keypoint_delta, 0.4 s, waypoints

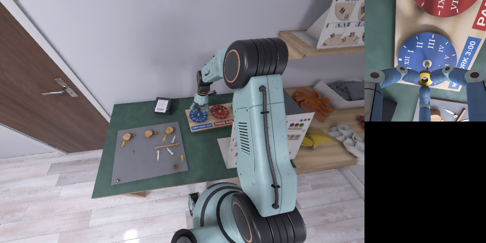R 115 634 529, 0 100 0, -13 0 -99, 19, tips 0 -18 132, 15 8 133, -16 8 132. Base. Head -7 56. Camera 734, 0 83 56, 100 0 0

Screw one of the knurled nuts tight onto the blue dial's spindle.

R502529495497500486501500515t500502499i497499499m503499498 B500500500
